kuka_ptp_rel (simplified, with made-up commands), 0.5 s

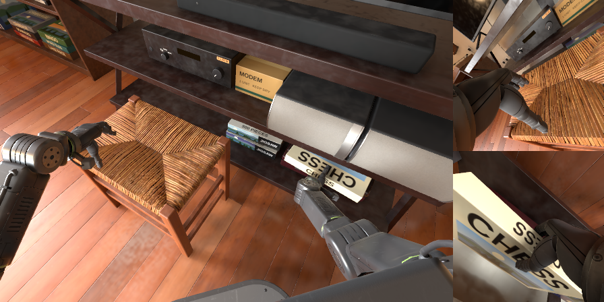R joints 17 16 -8 37 122 34 104, 500 -494 126, 62 -78 4, 2 -4 -100, 43, tips 12 11 105, 17 67 105, 3 67 106, -11 66 102, -24 65 92. L joints 24 35 -22 102 39 -59 5, 584 207 385, 21 -9 -97, -90 36 -23, 81, tips 13 11 103, 18 -85 105, 3 -90 105, -11 -90 102, -24 -88 86. Torso joints 364. Camera 125 -18 886, 59 -14 -80, -24 -97 0

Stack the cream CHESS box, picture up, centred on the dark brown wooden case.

R: PTP_REL {A1 -5.47, A2 -0.76, A3 0.26, A4 9.01, A5 3.03, A6 3.79, A7 -3.73}
R: GRIP(60.1)
R: SET_thumb({thumb_x 0.9, thumb_y -3.8, thumb_z -0.1})
R: SET_index({index_x 1.1, index_y 5.9, index_z -0.2})
R: SET_middle({middle_x -0.1, middle_y 6.2, middle_z 0.0})
R: SET_ring({ring_x 0.0, ring_y 6.8, ring_z 0.1})
R: SET_little({little_x 0.8, little_y 5.1, little_z 0.1})
L: PTP_REL {A1 0.04, A2 0.00, A3 0.00, A4 0.01, A5 0.01, A6 -0.05, A7 0.01}
